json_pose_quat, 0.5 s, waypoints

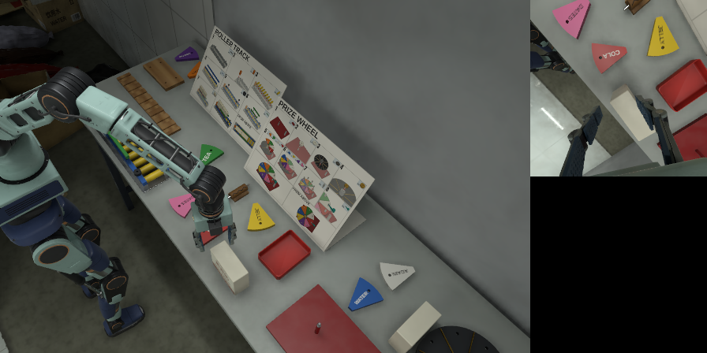R 352 -510 143, -1 1 -100, 92 -38 -1, 72. Base. Camera 98 -1033 1223, 38 46 -80, 78 -62 1
{"arm": {"position": [0.352, -0.510, 0.143], "rotation": [0.007, -0.831, -0.556, -0.002], "gripper": 0.072}, "base": [0.000, 0.000, 0.000]}

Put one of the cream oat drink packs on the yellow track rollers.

{"arm": {"position": [0.358, -0.564, 0.137], "rotation": [0.001, -0.727, -0.687, -0.001]}, "base": [0.000, -0.001, 0.000]}
